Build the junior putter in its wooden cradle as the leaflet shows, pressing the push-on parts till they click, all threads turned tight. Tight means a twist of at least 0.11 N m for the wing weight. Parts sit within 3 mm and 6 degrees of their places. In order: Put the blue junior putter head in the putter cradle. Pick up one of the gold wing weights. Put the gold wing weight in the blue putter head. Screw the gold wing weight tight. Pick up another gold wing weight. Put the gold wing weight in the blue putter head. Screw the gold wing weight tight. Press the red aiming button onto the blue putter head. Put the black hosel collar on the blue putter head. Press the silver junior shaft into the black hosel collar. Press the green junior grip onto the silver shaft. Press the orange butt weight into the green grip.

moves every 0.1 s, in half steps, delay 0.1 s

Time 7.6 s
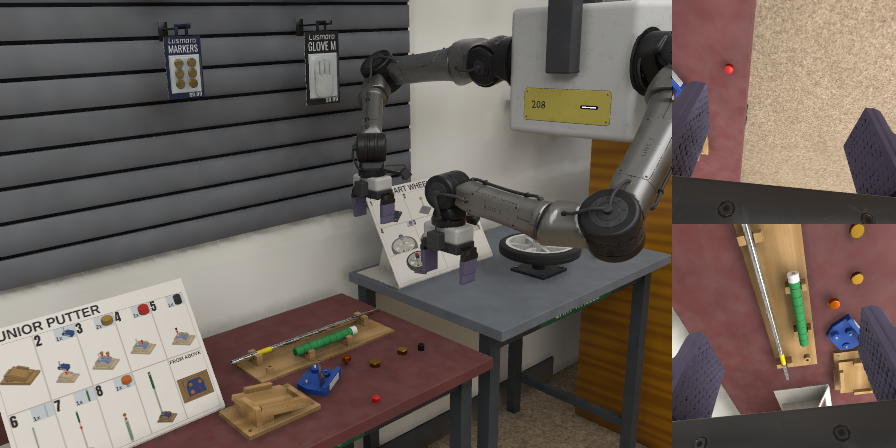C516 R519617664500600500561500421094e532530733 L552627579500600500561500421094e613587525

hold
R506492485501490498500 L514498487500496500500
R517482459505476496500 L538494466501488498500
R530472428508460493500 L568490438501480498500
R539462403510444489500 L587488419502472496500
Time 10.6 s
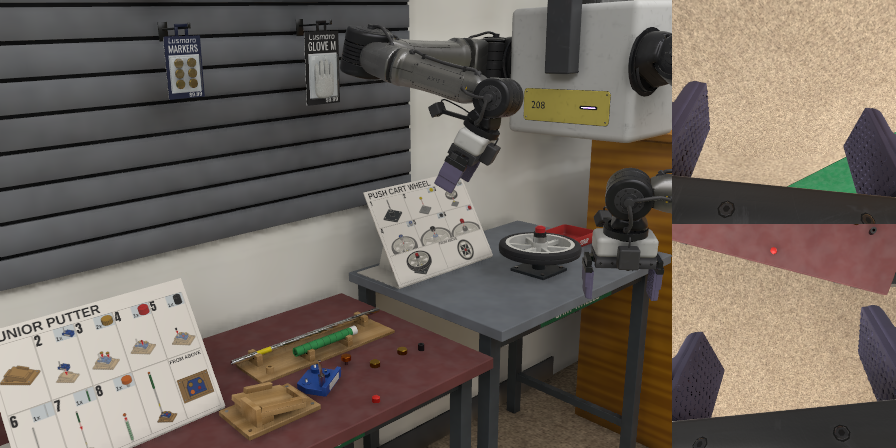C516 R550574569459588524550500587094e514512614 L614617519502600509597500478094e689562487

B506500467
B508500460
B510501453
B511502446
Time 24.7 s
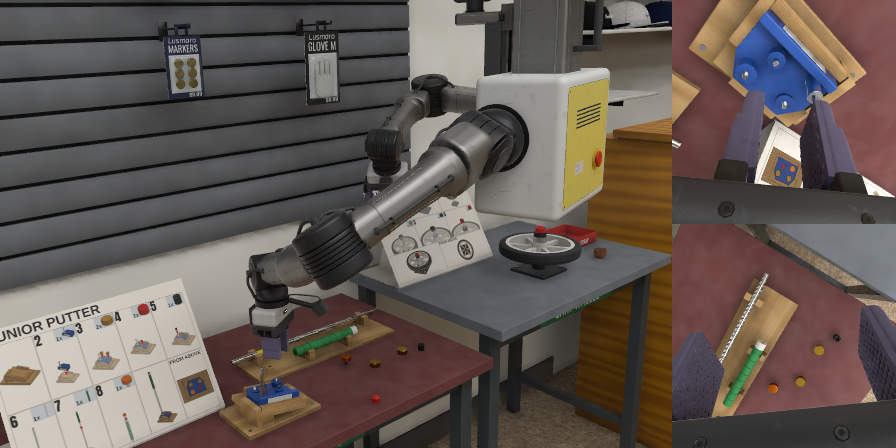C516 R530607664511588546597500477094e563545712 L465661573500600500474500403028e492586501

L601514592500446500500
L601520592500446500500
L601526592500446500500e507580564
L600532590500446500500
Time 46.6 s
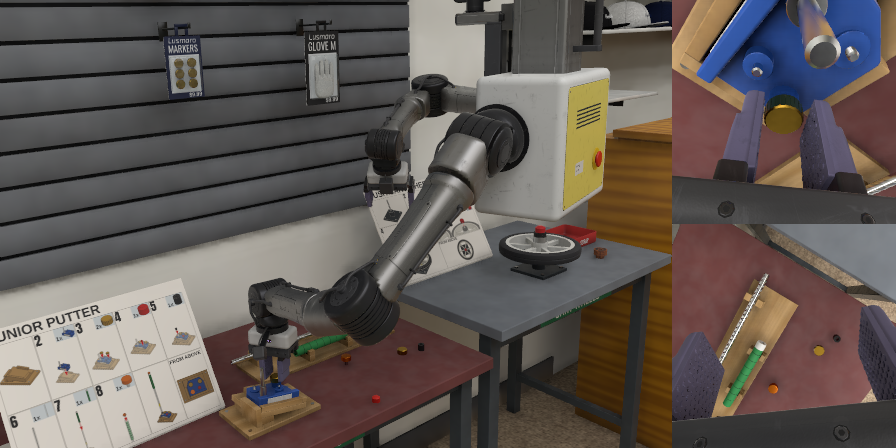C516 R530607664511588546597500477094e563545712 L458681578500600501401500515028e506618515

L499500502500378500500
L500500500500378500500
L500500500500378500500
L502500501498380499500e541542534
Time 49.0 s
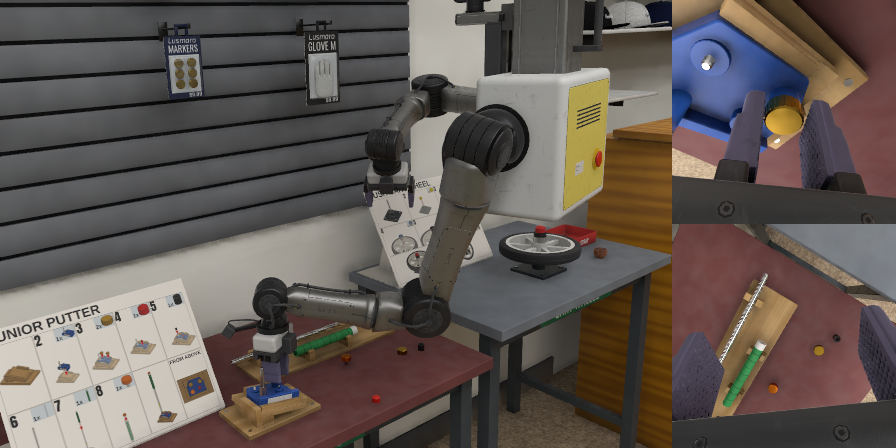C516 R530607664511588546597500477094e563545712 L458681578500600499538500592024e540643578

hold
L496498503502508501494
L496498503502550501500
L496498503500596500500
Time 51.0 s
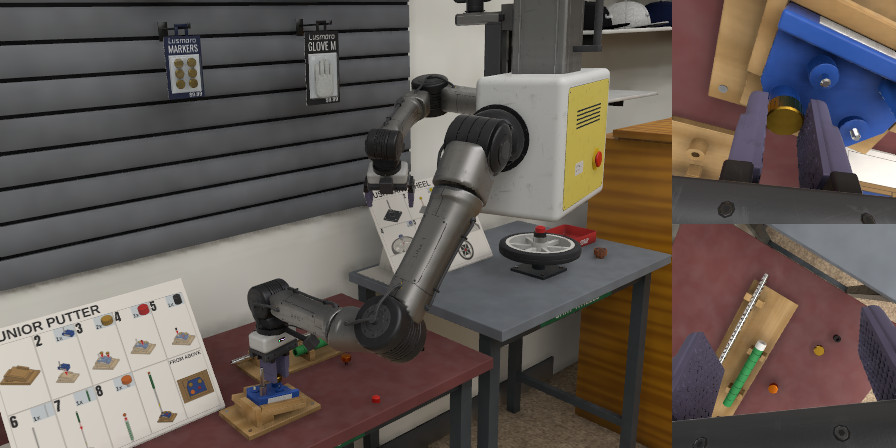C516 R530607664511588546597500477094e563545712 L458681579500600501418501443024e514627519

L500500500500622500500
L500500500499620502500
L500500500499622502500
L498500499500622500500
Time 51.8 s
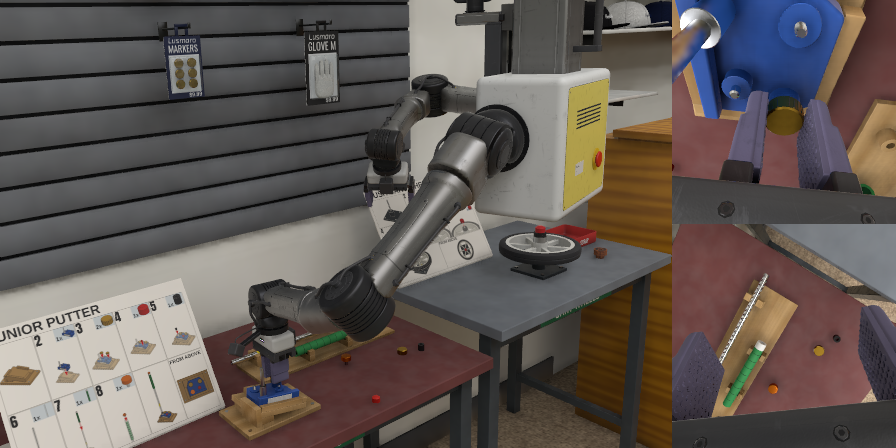C516 R530607664511588546597500477094e563545712 L458681578501600500462500592024e500611513

L499500502502622501500
L498500504502624501500
L498498504502624501500e487482500
L499498502500616500500
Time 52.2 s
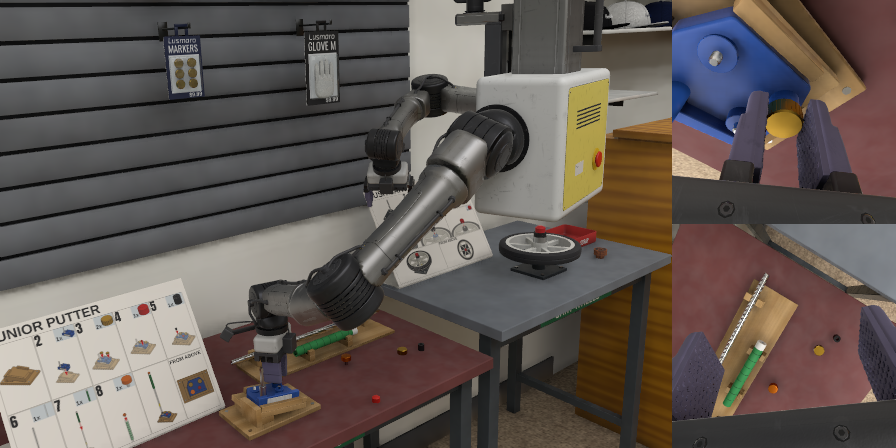C516 R530607664511588546597500477094e563545712 L458681578500600500548500588024e496606512

L502498501500574500500
L499498502500528500500
hold
hold
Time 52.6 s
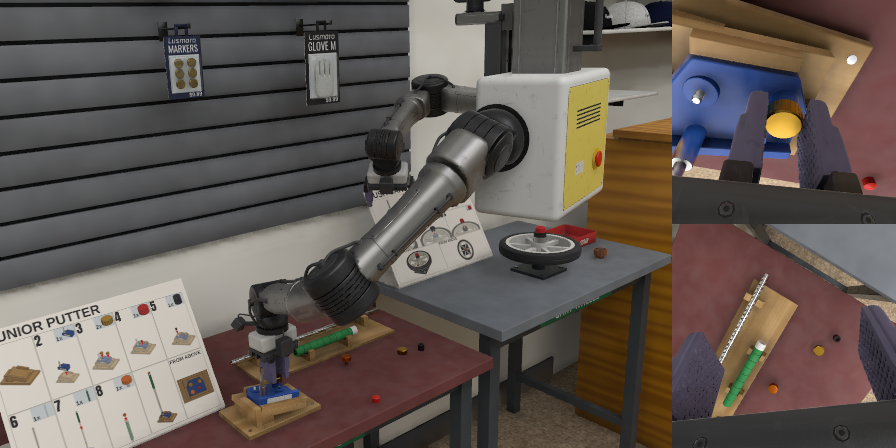C516 R530607664511588546597500477094e563545712 L458681579500600499573500568024e495605513

hold
hold
L500498500
hold
hold
L500498500500502500510
L500498500500502500505
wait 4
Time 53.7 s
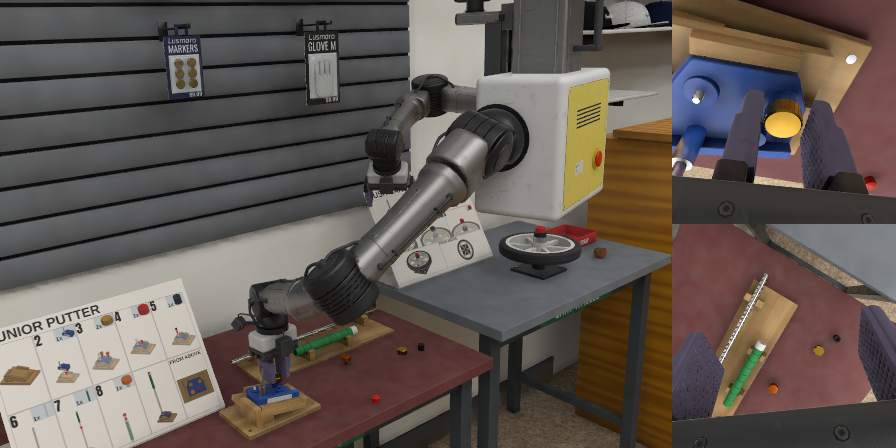C516 R530607664511588546597500477094e563545712 L458681579500600500573500568029e495605512

L502488501500498500500
L505468503500492500500
L520458515500470500500
L543464534500440500500
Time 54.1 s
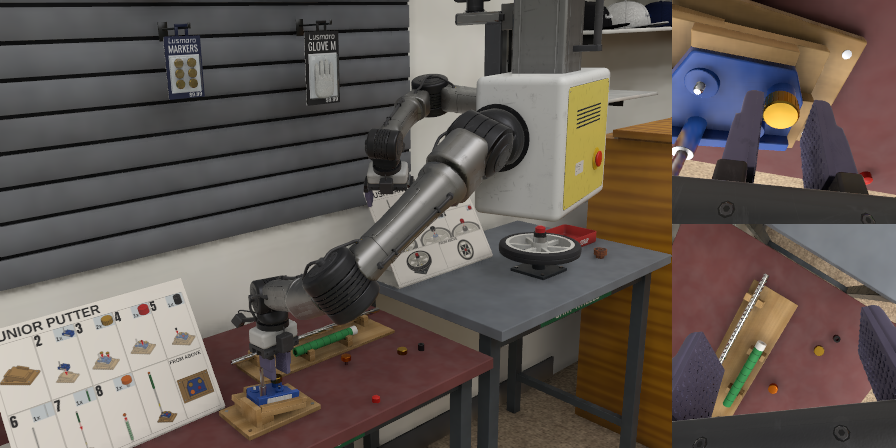C516 R530607664511588546597500477094e563545712 L459676579500600500570500571029e495603511

L565478549500416500500
L575486554500402500500
L575492554500396500515
L575496554500396500500e536562530
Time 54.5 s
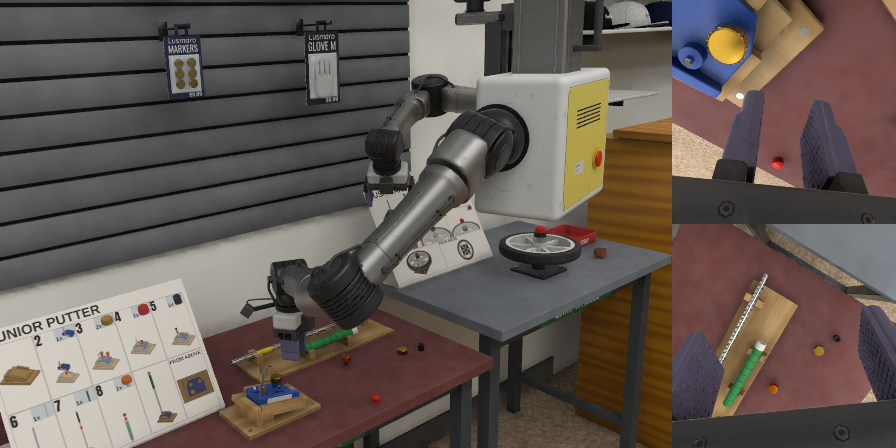C516 R530607664511588546597500477094e563545712 L473672589500600500515500599029e499610514

L575500556500396500500e544570536
L576502557500396500500e551570542
L576504557500394500500e559570548
L575506554500394500500e567572553
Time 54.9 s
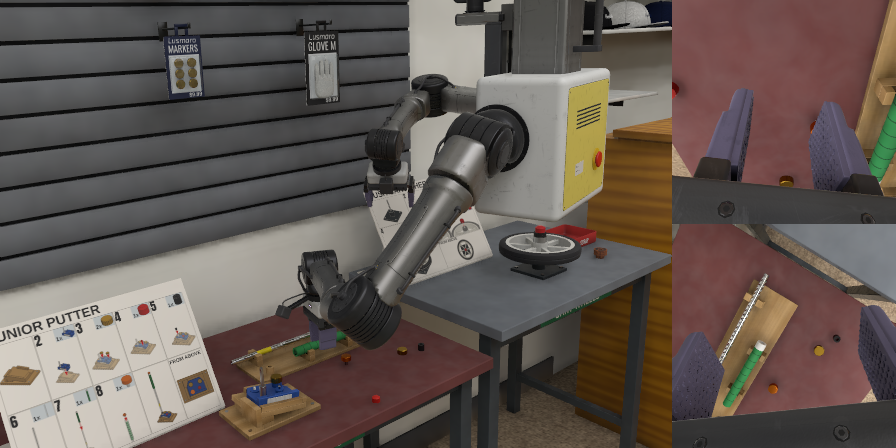C516 R530607664511588546597500477094e563545712 L488672601500600500442500582044e510625523

L575508554500396500500e576572557
L575510554500396500500e587568563
L576512557500396500500
L576516557500396500500
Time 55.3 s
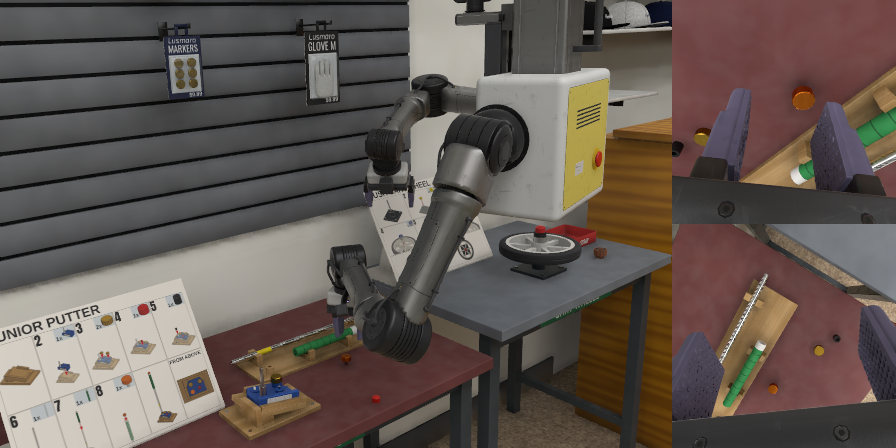C516 R530607664511588546597500477094e563545712 L504673613500600500402500518044e528640536

L575518554500396500500
L575520554500396500500
L575524554500398500500
L575532556500398500500
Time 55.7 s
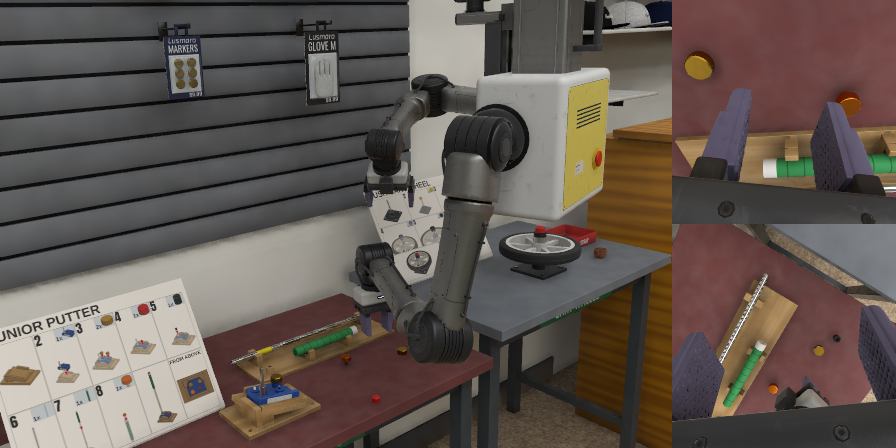C516 R530607664511588546597500477094e563545712 L520677624500600500416500445044e552648551

L564540546499412502500
L546544533499438502500
L523536516500466500500
L506518505500486500500
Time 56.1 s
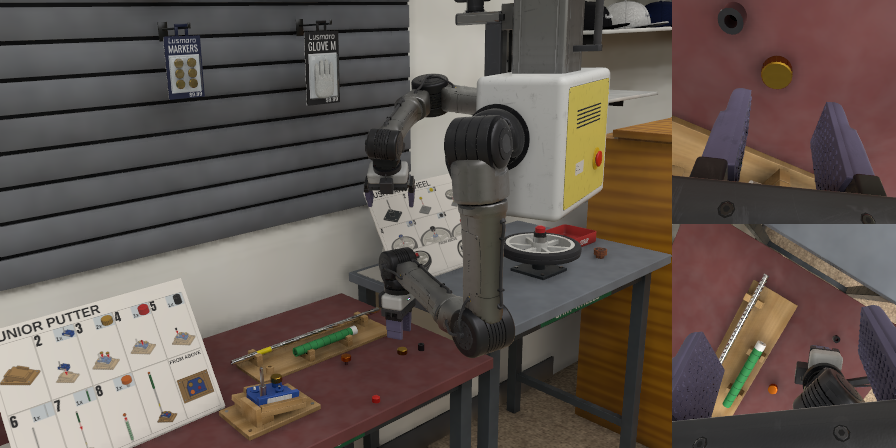C516 R530607664511588546597500477094e563545712 L533686633500600500459500409044e568648561

hold
hold
hold
hold
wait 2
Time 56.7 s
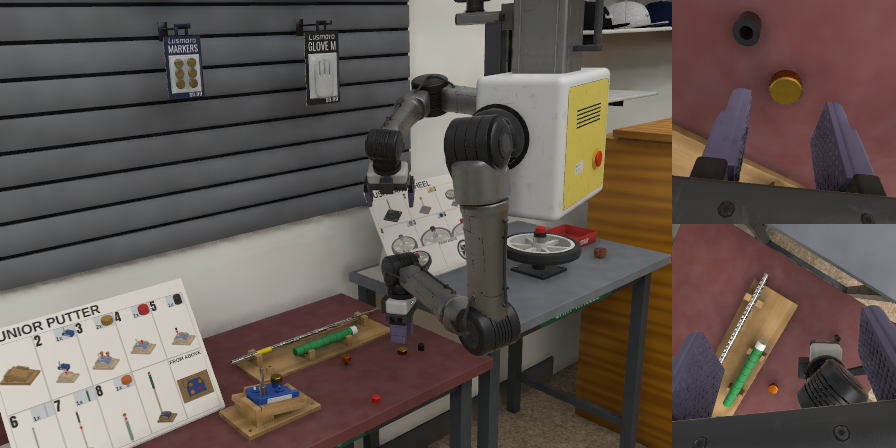C516 R530607664511588546597500477094e563545712 L533687633500600500461500408044e569648561

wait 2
L501518498
L501536498
L502542496
L501534498502500501475
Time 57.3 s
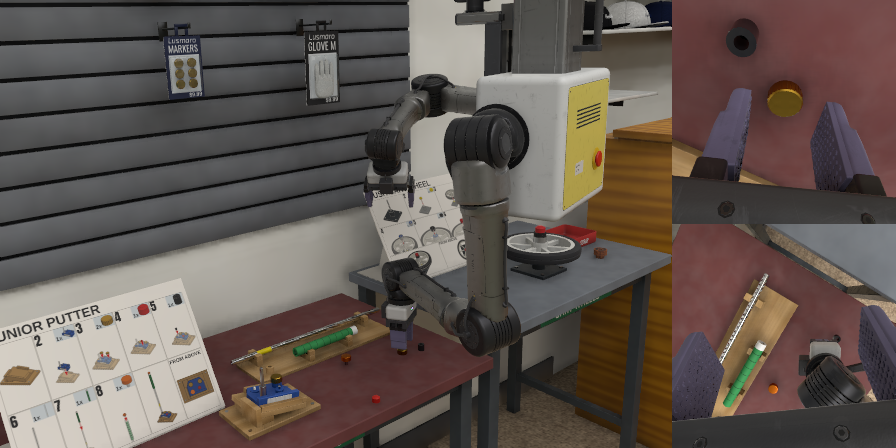C516 R530607664511588546597500477094e563545712 L533693633500600499461500408044e569648560

L500520500
hold
hold
hold
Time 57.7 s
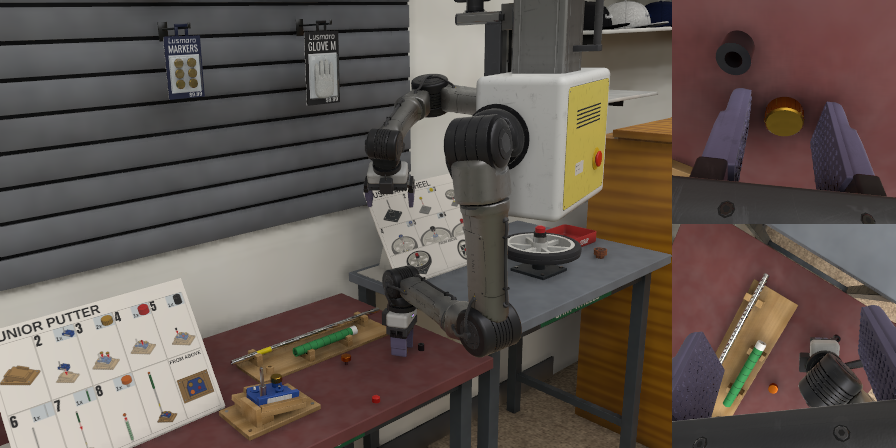C516 R530607664511588546597500477094e563545712 L533695633500600500461500408042e569648560

hold
hold
hold
L501496498
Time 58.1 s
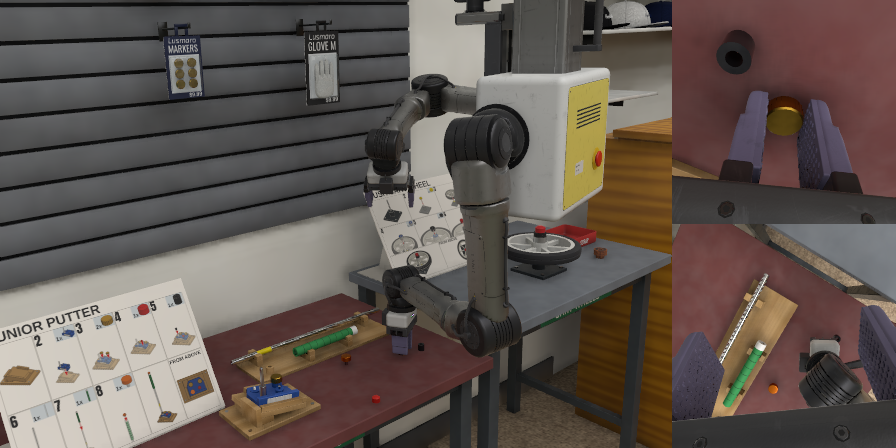C516 R530607664511588546597500477094e563545712 L533695633500600500461500408024e569648560

L494472495500492500494
L484444487500480500500
L455430470500450500500
L425430448498420499500
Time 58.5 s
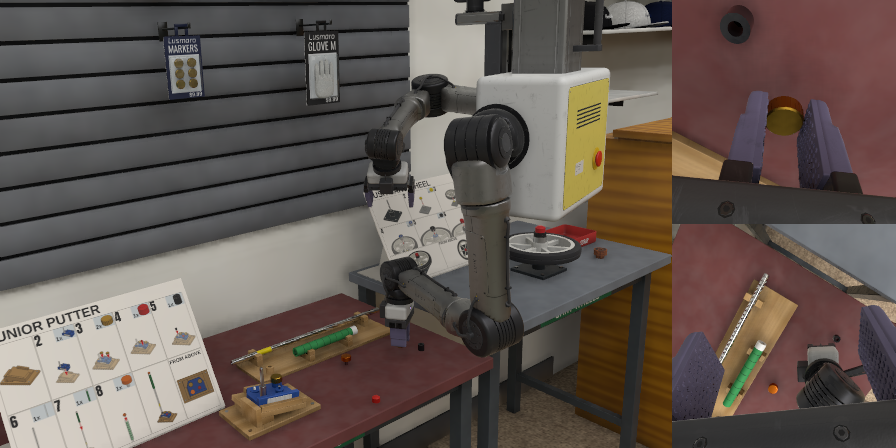C516 R530607664511588546597500477094e563545712 L529686630500600501478501402024e571648560

L409442433498400499500
L405454431500394500500
L405466431499392502500
L403474430497392501500e474500534
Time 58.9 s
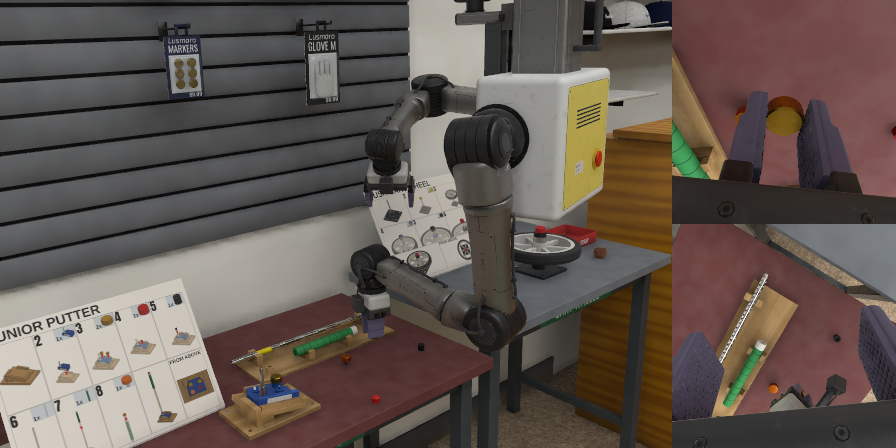C516 R530607664511588546597500477094e563545712 L509675616500600501551501414024e574647568

L401480429497392501500e456502525
L400482428499392502500e452498536
L403486430500392500500e447496533
L407490432500392500500e435496525
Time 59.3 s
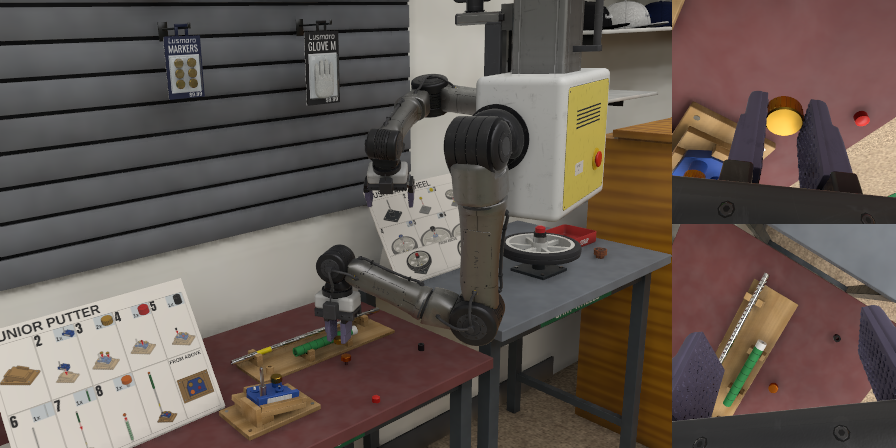C516 R530607664511588546597500478094e563545712 L489671601500600501597500476024e563647575

L402492427499392502500e431492530
L401496429499394502500e427486541
L402500432500394500500e422480543
L402504432497392501500e415472546
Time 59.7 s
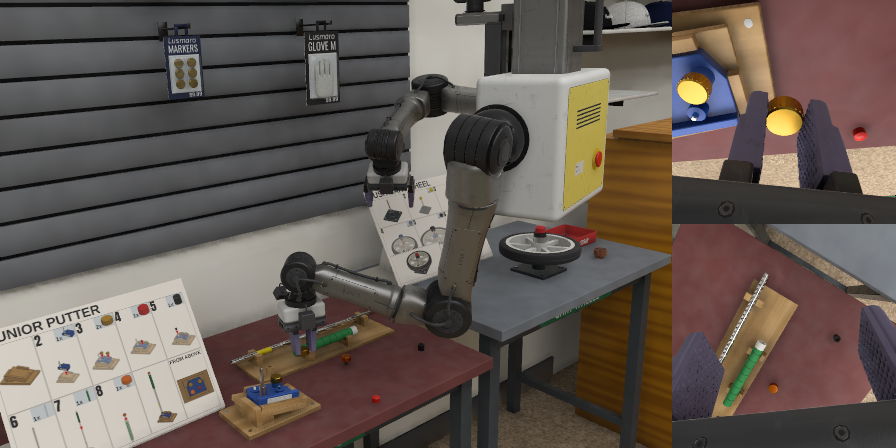C516 R530607664511588546597500477094e563545712 L468671585501600501585499552024e548644582

L403512430497392501500
L409520436499398502500
L430528448499422502500
L453534465499448502500
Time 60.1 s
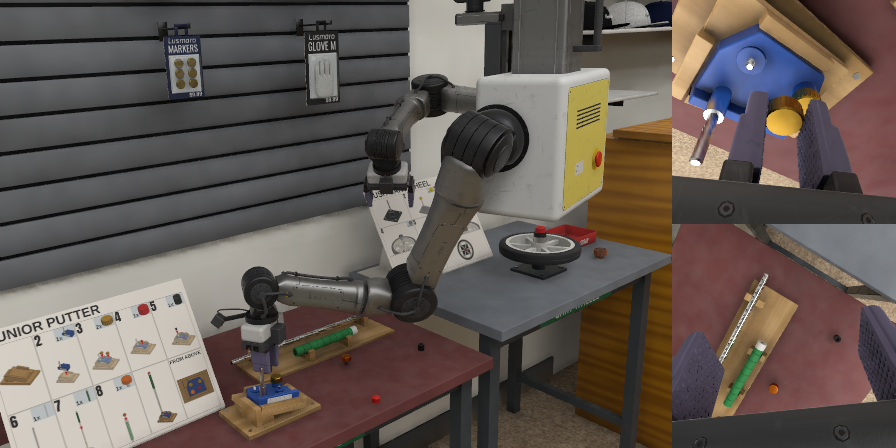C516 R530607664511588546597500477094e563545712 L450675572500600501530499595024e530637588

L477524484499474502500
L491510495
hold
L500500500500500500500
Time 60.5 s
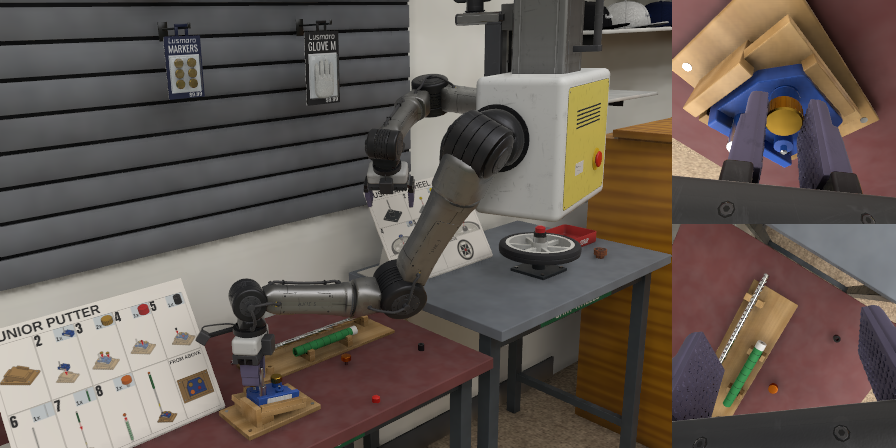C516 R530607664511588546597500477094e563545712 L447678570500600500519500598024e527636588

hold
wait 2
L499504502
L499508502
L500510500
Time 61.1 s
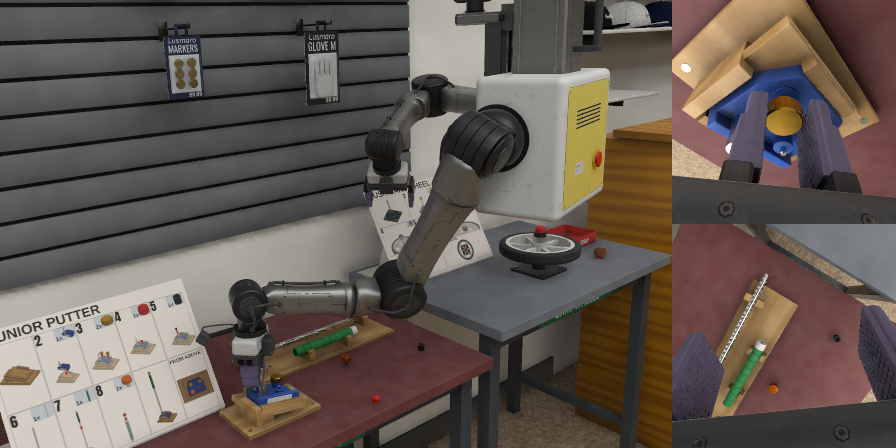C516 R530607664511588546597500477094e563545712 L447679570500600500519500598024e527636588

L500510500
L500508500
L500506500
hold
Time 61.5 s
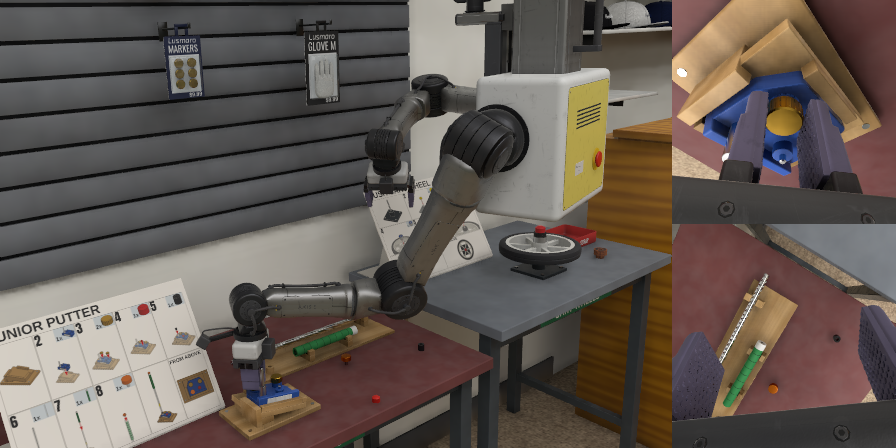C516 R530607664511588546597500477094e563545712 L447680570500600500519500598024e527636587

hold
L500502500500550500500
L501502498500600500500e509522444
L501502498500620500500
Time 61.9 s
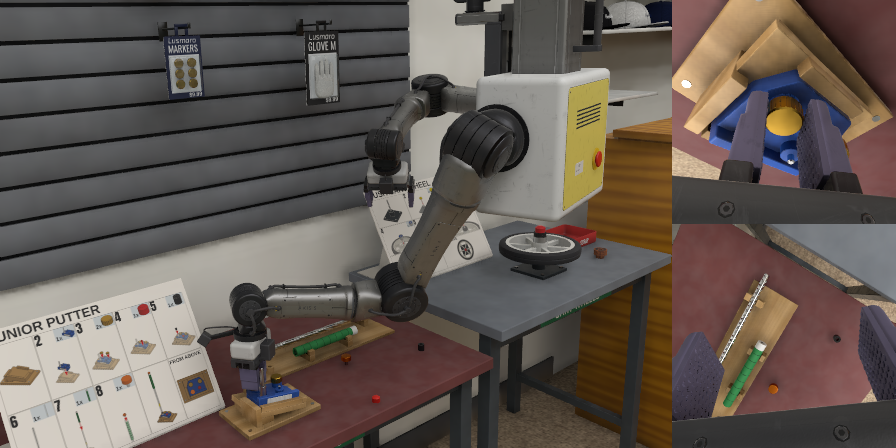C516 R530607664511588546597500477094e563545712 L447680570500600500551500586024e528639582

L499502497500622500500
L498502499500624500500e501516424
L499502497500624500500
L499502497500624500500
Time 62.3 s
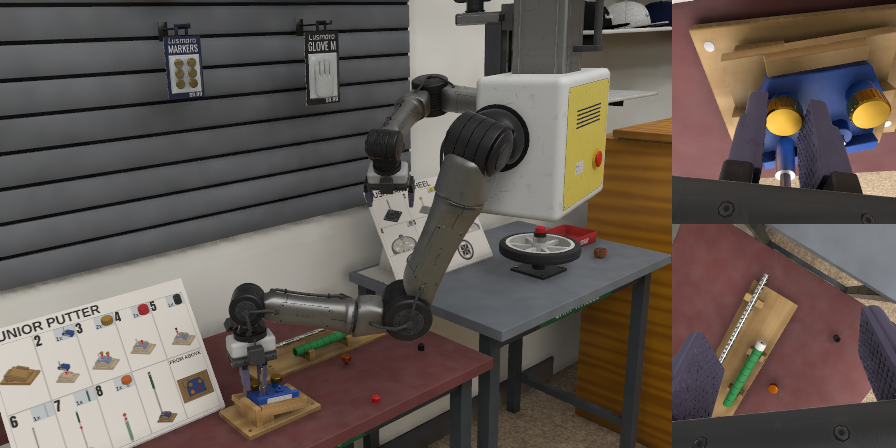C516 R530607664511588546597500477094e563545712 L447680570500600500599500515024e528642567

L498502499500624500500
L498502499500624500500
L498502499500624500500
L498502499500624500500e483488419
